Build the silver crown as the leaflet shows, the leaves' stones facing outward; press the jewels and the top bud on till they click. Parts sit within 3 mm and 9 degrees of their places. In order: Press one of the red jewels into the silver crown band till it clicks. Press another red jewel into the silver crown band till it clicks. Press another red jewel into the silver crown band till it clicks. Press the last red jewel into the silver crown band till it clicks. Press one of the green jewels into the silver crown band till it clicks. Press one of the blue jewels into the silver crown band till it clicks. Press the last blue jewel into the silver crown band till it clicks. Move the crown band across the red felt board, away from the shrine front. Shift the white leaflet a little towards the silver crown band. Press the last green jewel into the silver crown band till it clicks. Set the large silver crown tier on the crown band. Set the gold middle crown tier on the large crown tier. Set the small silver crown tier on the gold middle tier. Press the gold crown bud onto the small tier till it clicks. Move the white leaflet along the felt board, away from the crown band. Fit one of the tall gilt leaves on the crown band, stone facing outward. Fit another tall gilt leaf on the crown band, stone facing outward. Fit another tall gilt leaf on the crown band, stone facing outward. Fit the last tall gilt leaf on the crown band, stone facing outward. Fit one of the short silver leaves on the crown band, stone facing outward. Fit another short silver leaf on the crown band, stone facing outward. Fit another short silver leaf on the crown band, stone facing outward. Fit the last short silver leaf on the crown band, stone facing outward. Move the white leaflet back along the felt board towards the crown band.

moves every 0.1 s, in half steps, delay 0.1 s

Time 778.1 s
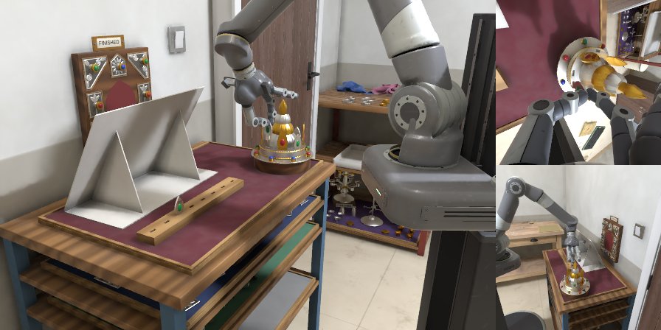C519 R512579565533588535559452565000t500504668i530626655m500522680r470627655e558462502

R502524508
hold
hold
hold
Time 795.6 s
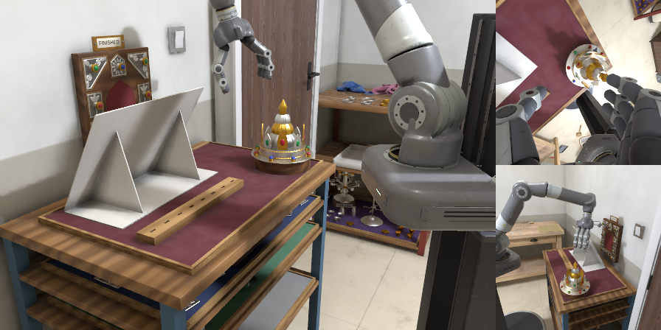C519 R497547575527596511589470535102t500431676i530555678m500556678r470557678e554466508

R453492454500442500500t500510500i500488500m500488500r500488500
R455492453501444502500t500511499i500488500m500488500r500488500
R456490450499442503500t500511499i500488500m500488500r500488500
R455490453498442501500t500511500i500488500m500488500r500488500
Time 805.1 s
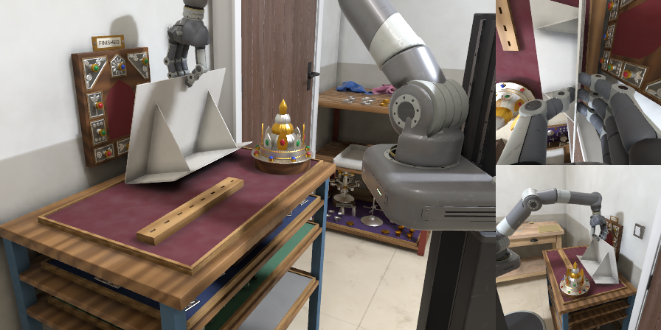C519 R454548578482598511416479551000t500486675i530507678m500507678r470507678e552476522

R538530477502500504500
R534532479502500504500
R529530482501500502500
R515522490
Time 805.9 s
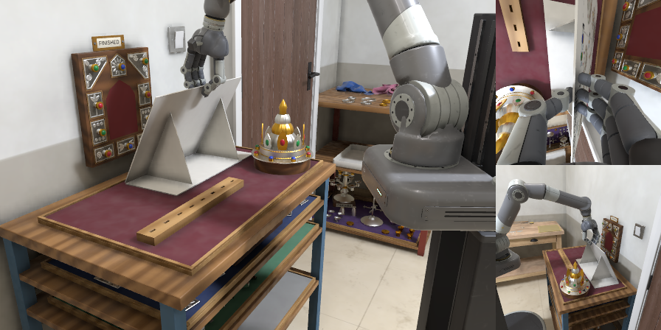C519 R466554572478597514417474550000t500485675i530507677m500507677r470507678e565466515

Rt500499500i500501500m500501500r500501500
R496506502t500498500i500502500m500502500r500502500
Rt500497500i500504500m500504500r500504500
Rt500497500i500505500m500505500r500505500
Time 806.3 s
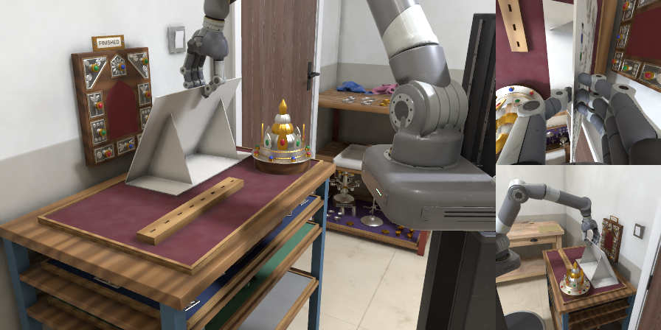C519 R465554572478597514417474550003t500482676i530508678m500508677r470508678e565466515

Rt500488499i500515500m500515500r500516500
R505488497t500483499i500517500m500517500r500517500
R512474492t500483499m500514501
R519458489t500490500
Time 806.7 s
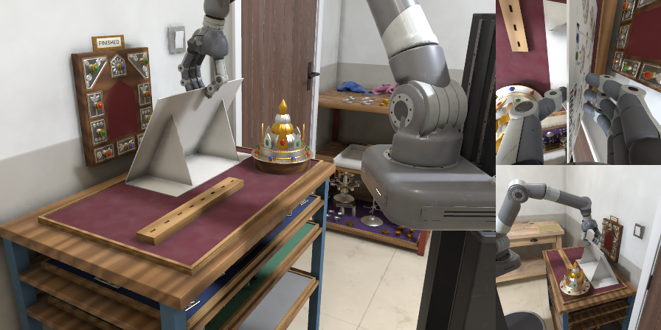C519 R466553571478597514417474550030t500469675i530523678m500523677r470523678e565466515

R521450488t500501500r500503500e520486482
R514454491t500506500e516490488
R505464497m500501500e505494493
R500478500e498498496
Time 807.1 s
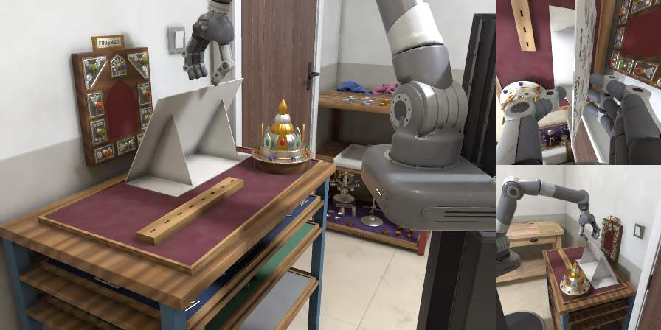C519 R469544569478596514418474550038t500466675i530527678m500527678r470527678e569463510

hold
Rt500501501
R500500500
R500498500t500497501i500504501m500504500r500504501
R501476497t500488500i500513501m500512500r500512501
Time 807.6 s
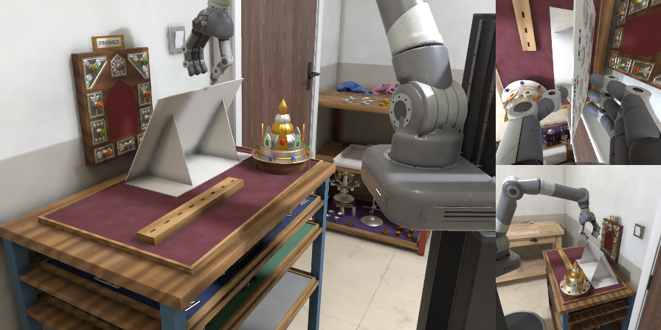C519 R469541569478597514417474550035t500469676i530527678m500528678r470528678e569462510

R502450495t500480500i500520500m500520500r500520500
R516442464496500497500t500475500i500525500m500525500r500525500
R531448425494500492500t500477500i500522500m500522500r500522500
R542460398495500489500
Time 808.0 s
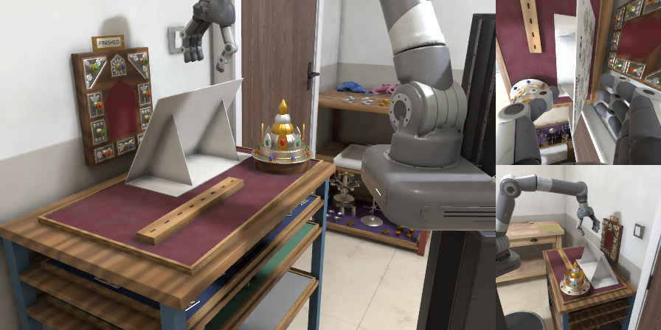C519 R471532566478597513417475550070t500453676i530546678m500546679r470546678e570460506

R545476385494500487500
R547484385492500488500
R549488388492500488500
R547494394492500488500
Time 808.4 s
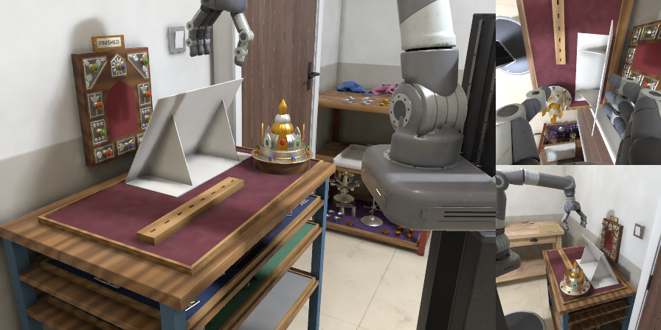C519 R482525539487599508415484551099t500438676i530560679m500560678r470560679e576453487

R540504403492500488500
R528522433493500490500
R514536469
R506530488
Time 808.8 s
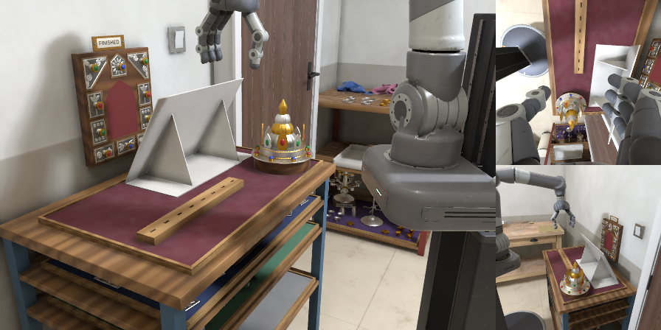C519 R490528521493600505415492551099t500438676i530560679m500560678r470560679e580451471

hold
hold
R500500500
hold
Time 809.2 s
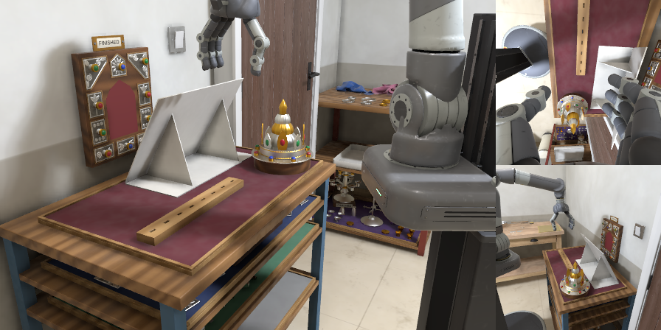C519 R490530520494600504415493551099t500438676i530560679m500560678r470560679e581450470

hold
hold
hold
hold
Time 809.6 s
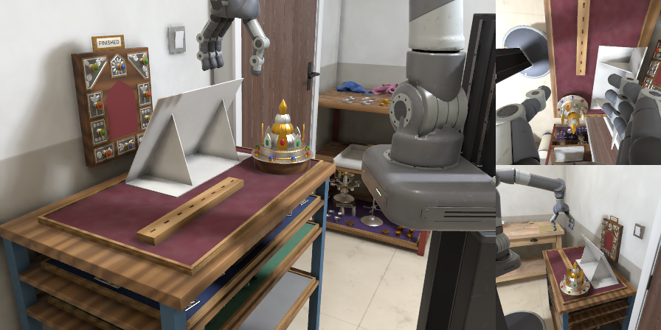C519 R490530520494600504415493551099t500438676i530560679m500560678r470560679e581451471

hold
hold
hold
hold
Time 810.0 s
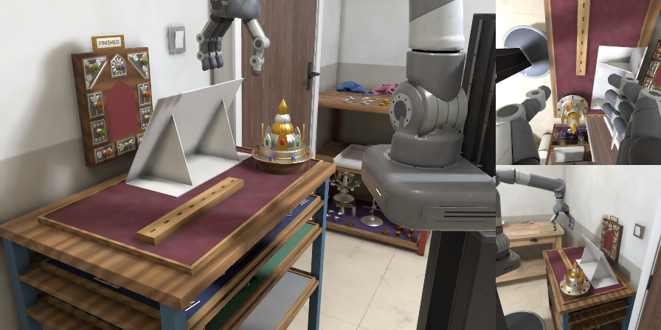C519 R490530521494600504415493551099t500438676i530560679m500560678r470560679e581451471

done
